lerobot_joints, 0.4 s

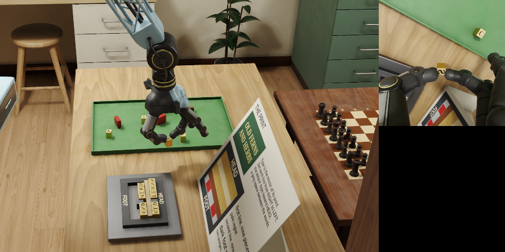R joints -16 29 -5 119 8 28 -28, 625 130 86, 7 4 -100, 83 56 8, 10, tips 0 -19 158, 30 95 176, 0 15 160, -30 101 174. Torso joints 513. Camera 698 -1245 1030, -1 84 -55, 100 3 3
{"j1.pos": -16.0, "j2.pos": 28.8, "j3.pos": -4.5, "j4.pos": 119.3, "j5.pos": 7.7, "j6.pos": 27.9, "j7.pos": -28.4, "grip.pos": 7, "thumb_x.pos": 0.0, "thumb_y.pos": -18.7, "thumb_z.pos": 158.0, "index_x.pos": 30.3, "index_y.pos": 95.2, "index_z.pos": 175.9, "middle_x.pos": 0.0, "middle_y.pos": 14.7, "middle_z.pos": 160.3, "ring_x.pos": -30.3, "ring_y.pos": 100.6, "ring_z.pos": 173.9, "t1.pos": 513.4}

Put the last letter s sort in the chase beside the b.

{"j1.pos": -10.6, "j2.pos": 24.8, "j3.pos": -9.2, "j4.pos": 129.5, "j5.pos": 11.4, "j6.pos": 22.3, "j7.pos": -23.0, "grip.pos": 0, "thumb_x.pos": 0.0, "thumb_y.pos": -13.4, "thumb_z.pos": 155.3, "index_x.pos": 30.3, "index_y.pos": 94.6, "index_z.pos": 176.3, "middle_x.pos": 0.0, "middle_y.pos": 7.1, "middle_z.pos": 156.5, "ring_x.pos": -30.3, "ring_y.pos": 96.3, "ring_z.pos": 175.5, "t1.pos": 513.4}
